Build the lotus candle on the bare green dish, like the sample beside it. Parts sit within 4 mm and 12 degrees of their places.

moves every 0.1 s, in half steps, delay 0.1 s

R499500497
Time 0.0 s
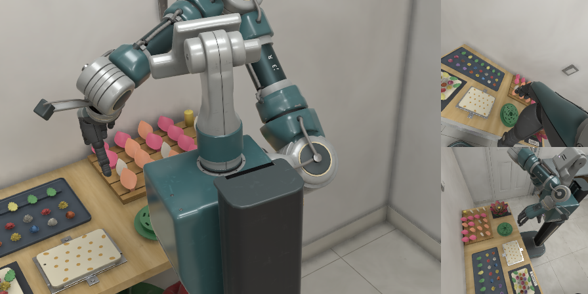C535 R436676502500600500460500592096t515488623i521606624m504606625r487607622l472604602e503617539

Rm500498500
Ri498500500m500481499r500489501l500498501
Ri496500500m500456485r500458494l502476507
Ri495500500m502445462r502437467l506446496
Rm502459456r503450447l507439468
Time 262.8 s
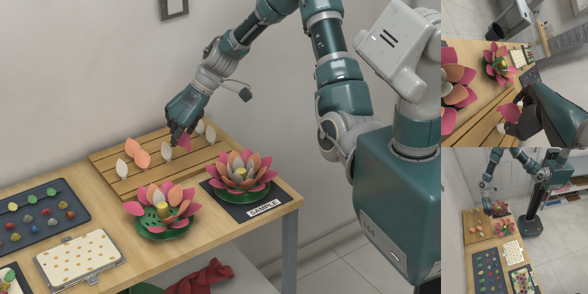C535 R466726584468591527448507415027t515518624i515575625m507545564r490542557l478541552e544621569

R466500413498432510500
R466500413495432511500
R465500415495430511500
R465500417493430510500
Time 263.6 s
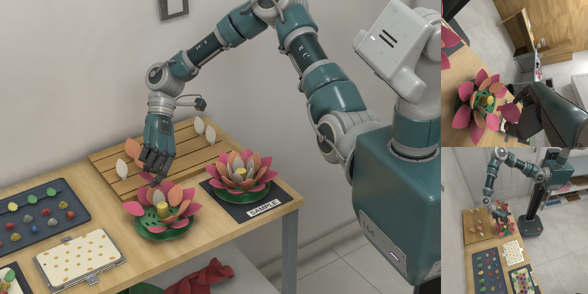C535 R449726546454585475545499411027t515518624i515575625m507545564r490542557l478541552e526640575

R479506454494462504500
R491508472497478503500
R498506486497490501500
R502502495
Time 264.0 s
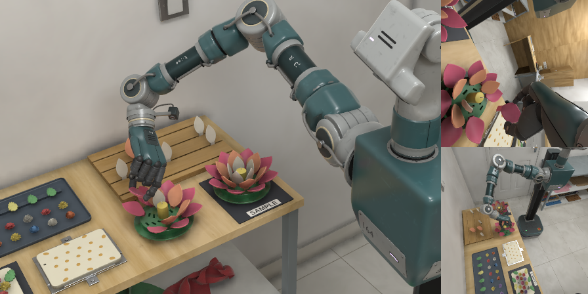C535 R446728539459584465562497421027t515518624i515575625m507545564r490542557l478541552e520648575

hold
hold
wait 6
R503500497
R503504497
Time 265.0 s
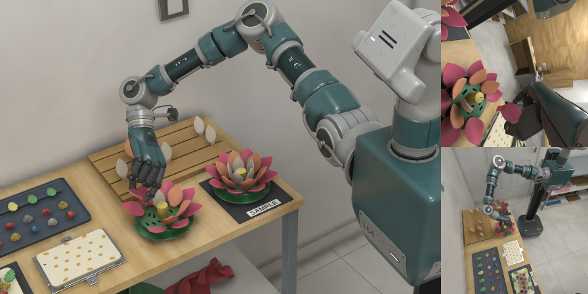C535 R446728539458584464562497421027t515518624i515575625m507545564r490542557l478541552e520648576

R501516498500498500500
R499528497497498501500
R499538497
R499542497498500499500
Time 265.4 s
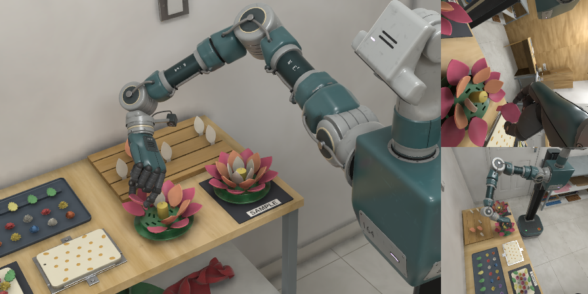C535 R445734538459583463562496422027t515518624i515575625m507545564r490542557l478541552e518654576

R501540498
R503532499
R503518499
R503508497
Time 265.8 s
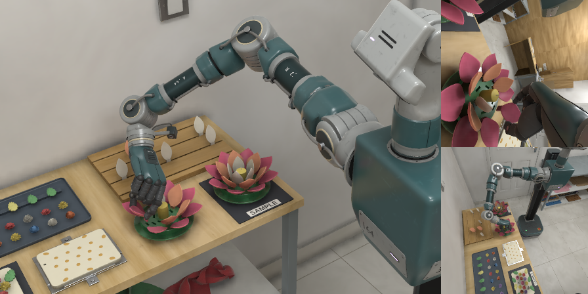C535 R445741538459583462562495422027t515518624i515575625m507545564r490542557l478541552e517661577

hold
R504500500
hold
R503498499
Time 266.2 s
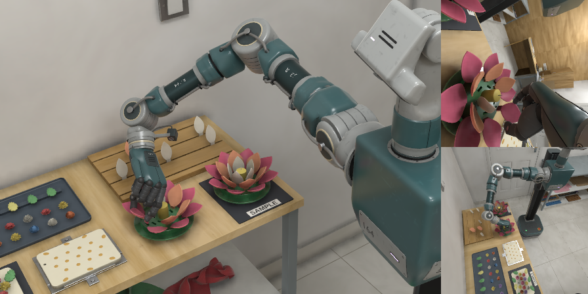C535 R445742538459583463562495422027t515518624i515575625m507545564r490542557l478541552e517661577

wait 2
R505500498501500503500
R507502499500502504500
R505504498
R503508497
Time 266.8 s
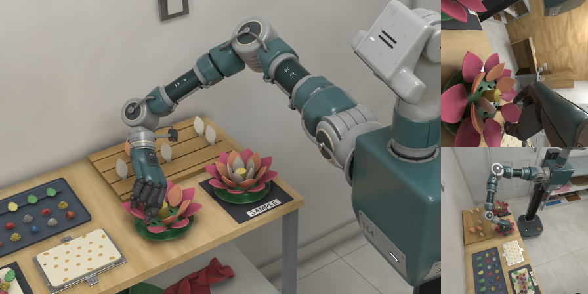C535 R445742538457583463562497421027t515518624i515575625m507545564r490542557l478541552e517660577

R503508499
hold
hold
hold
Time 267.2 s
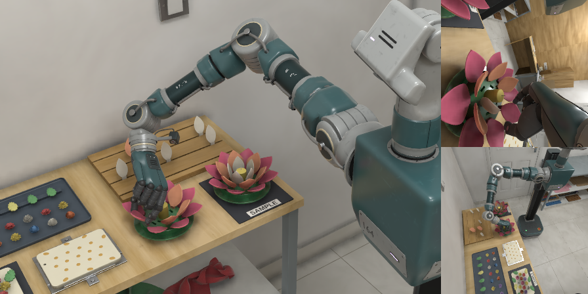C535 R445744538457582463562497421027t515518624i515575625m507545564r490542557l478541552e517661577

hold
hold
R503500499
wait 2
R503500499t501504500i500496500
Rt499500500i500499500
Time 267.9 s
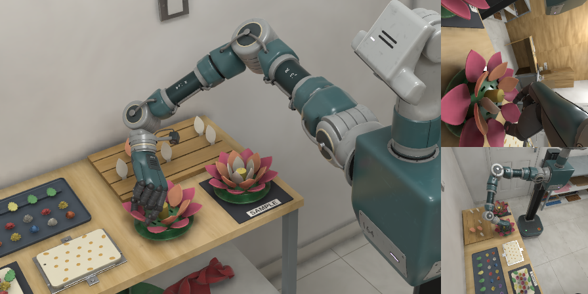C535 R445744538457582463562497421027t515518624i515575625m507545564r490542557l478541552e517661578

Rt500499500i500501500
Rt500498500i500502500
Rt500498500i500502500
Rt500498500i500502500
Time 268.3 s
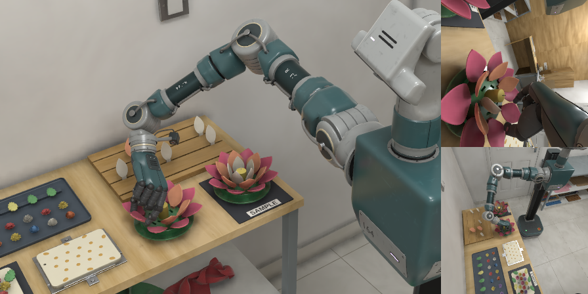C535 R445744538457583463562497421030t515516624i515577625m507545564r490542557l478541552e517662578

Ri500502500m500499503r500500502l500500502
Ri500502500m500499505l500499504
Rm500500506r500499506
Rm500500506r500500504l501498504
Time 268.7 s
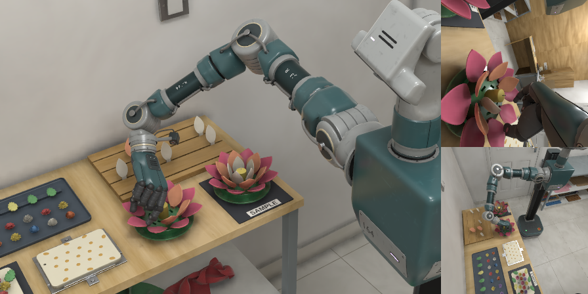C535 R445744538457582463562497421032t515515624i515579625m507544569r490541560l478541555e517662578

Rm500500505r500500503
Rr500500502l501499503
Rr500500502
Rm500500501r500500502
R505496498
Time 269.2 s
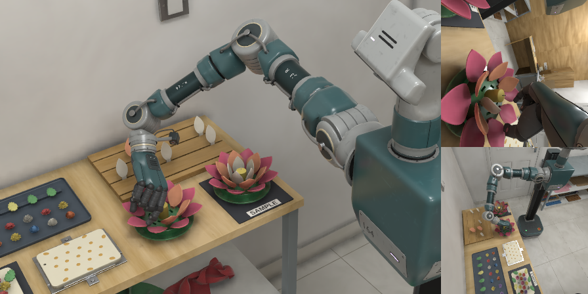C535 R445744538457582463562497421032t515514624i515579625m507544574r490541565l479539559e517662578

R505490498r500499501
R503480499
R503472499
R503466499
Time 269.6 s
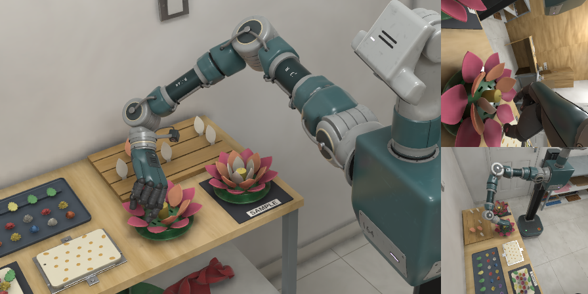C535 R445741538457583463562497421032t515514624i515579625m507544574r490540566l479539559e518658577

R502464501
R503470503501504498500
R503478512503514497500i500499500
R501486527505526493500
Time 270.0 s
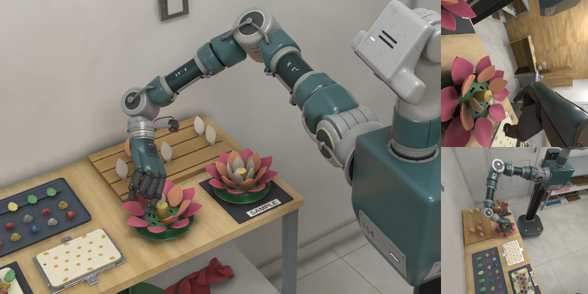C535 R445735539457583466558497419032t515514624i515579625m507544574r490540566l479539559e519652576

R500492544507540490500
R499496561506556485500
R499496572507566484500
R497496577506572481500
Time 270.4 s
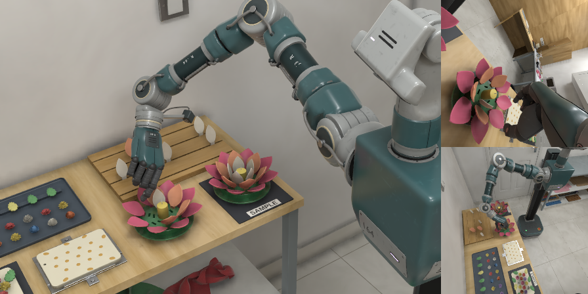C535 R444734553456589487522497403032t515514624i515579625m507544574r490540566l479539559e522643575

R495496581503574479500
R492498582499574478500
R492498582496572479500
R494498583494572480500
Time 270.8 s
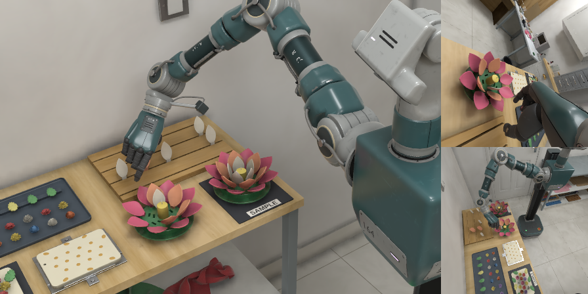C535 R443734569468595505473496404032t515514624i515579625m507544574r490540566l479539559e524638573

R494496583493572482500
R493496580490570483500
R494500569490560487500
R496504555491546490500
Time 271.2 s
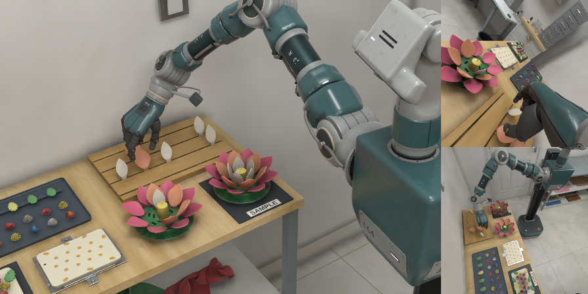C535 R442734589487599510425497434032t515514624i515579625m507544574r490540566l479539559e521636571

R499508537494532493500
R501508518497518497500
R502504505500508500500
R502500501
